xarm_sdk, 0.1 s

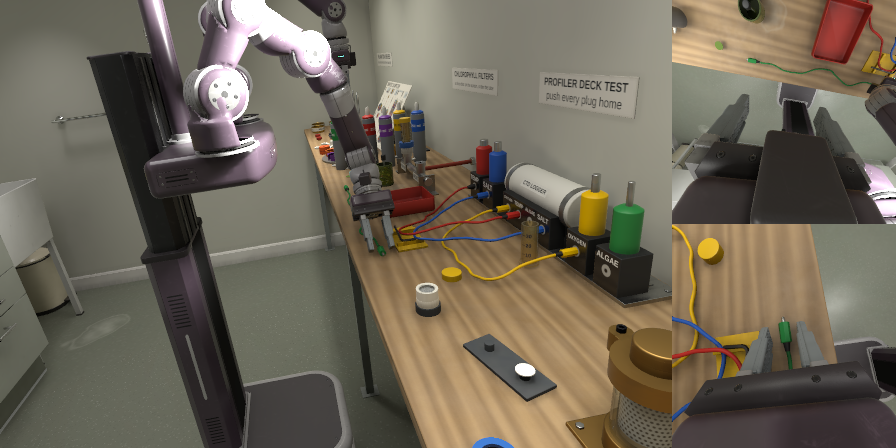R 354 -198 870, 1 -63 -78, -100 -1 0, 36. L 362 201 1169, 0 0 -100, 0 -100 0, 94. Base. Camera 187 -1103 1293, 7 93 -36, 98 -13 -13
right.set_servo_cartesian([353.5, -197.9, 869.9, -179.8, -39.1, -89.7])
right.set_gripper_position(325)
left.set_servo_cartesian([362.4, 201.3, 1169.1, -180.0, 0.1, 0.0])
left.set_gripper_position(850)
base.move(0.0, 0.0, 0.0)

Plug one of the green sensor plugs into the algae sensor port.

right.set_servo_cartesian([353.1, -198.0, 868.3, -179.8, -39.0, -89.7])
left.set_servo_cartesian([362.1, 201.3, 1169.2, -179.9, 0.0, 0.0])
